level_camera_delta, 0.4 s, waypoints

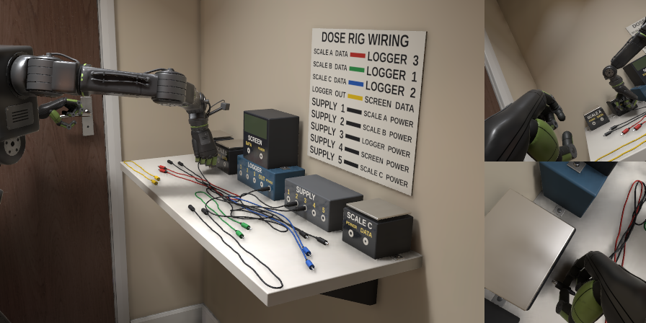R -115 476 1807, -10 79 60, 40 59 -70, 0, tips 18 36 106, 19 55 108, 7 45 63, -10 42 56, -22 42 51. L -553 335 1830, 79 59 17, -53 80 -28, 9, tips 18 -30 106, 17 -65 108, 6 -43 74, -10 -40 66, -22 -39 60. Base. Camera 504, 0 25 97, 100 -1 0

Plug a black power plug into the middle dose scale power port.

R513503507500500500500t503524482i506476480m500499500r500500501l500500500 L500500500500500500499t500500500i500500499m500500500r500500500l500500500 B500500500
